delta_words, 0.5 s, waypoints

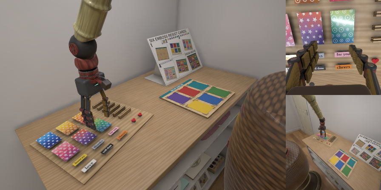R -191 404 550, 0 100 0, 57 0 82, 70. Base. Camera 489, -2 49 87, 100 5 0

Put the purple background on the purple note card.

R left 65 down 27 near 30 tipaway 0 B500500500
